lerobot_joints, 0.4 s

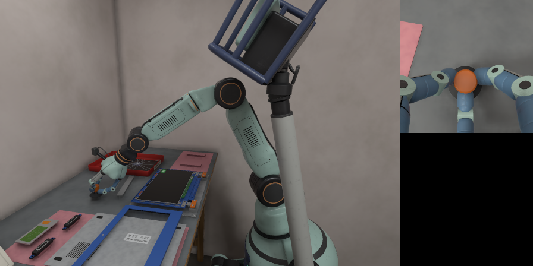R joints -12 6 104 -14 15 133, 612 113 27, 64 11 -76, -23 -92 -32, 18, tips 0 -19 146, 16 8 146, -12 6 146. Torso joints 24. Base. Camera 123 760 435, 16 -95 -26, -99 -17 2
{"j1.pos": -11.9, "j2.pos": 6.4, "j3.pos": 104.1, "j4.pos": -13.8, "j5.pos": 15.3, "j6.pos": 132.6, "grip.pos": 12, "thumb_x.pos": 0.0, "thumb_y.pos": -19.2, "thumb_z.pos": 145.7, "index_x.pos": 15.8, "index_y.pos": 7.7, "index_z.pos": 145.9, "middle_x.pos": -12.5, "middle_y.pos": 5.9, "middle_z.pos": 145.6, "t1.pos": 23.5, "forward.pos": 0.0, "left.pos": 0.0, "turn_left.pos": 0.0}

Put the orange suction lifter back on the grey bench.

{"j1.pos": -12.0, "j2.pos": 9.0, "j3.pos": 104.6, "j4.pos": -17.8, "j5.pos": 11.9, "j6.pos": 136.7, "grip.pos": 2, "thumb_x.pos": 2.0, "thumb_y.pos": 3.5, "thumb_z.pos": 133.6, "index_x.pos": -6.0, "index_y.pos": -13.3, "index_z.pos": 128.1, "middle_x.pos": 0.0, "middle_y.pos": -2.2, "middle_z.pos": 138.0, "t1.pos": 23.5, "forward.pos": 0.0, "left.pos": 0.0, "turn_left.pos": 0.0}
